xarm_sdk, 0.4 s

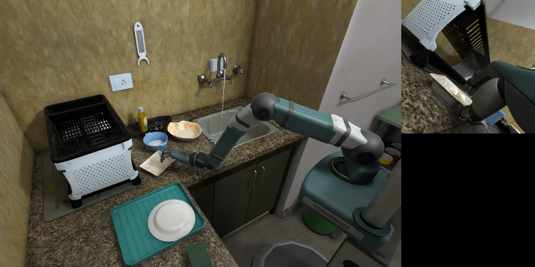R 687 382 32, 61 36 -71, 61 35 71, 32, tips 15 24 124, 21 70 125, 4 71 125. Base. Camera -20 775 762, 62 -54 -57, -65 -76 1
arm.set_servo_cartesian([687.3, 382.1, 32.3, 134.9, 0.0, 120.2])
arm.set_gripper_position(281)
arm.move_thumb(15.0, 23.7, 124.1)
arm.move_index(21.1, 70.1, 125.1)
arm.move_middle(4.1, 70.8, 125.4)
base.move(0.0, 0.0, 0.0)

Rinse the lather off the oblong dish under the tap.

arm.set_servo_cartesian([685.8, 381.5, 28.1, 134.9, 0.0, 120.1])
arm.set_gripper_position(0)
arm.move_thumb(17.6, 50.3, 116.0)
arm.move_index(20.1, 53.1, 120.5)
arm.move_middle(4.1, 60.3, 122.3)
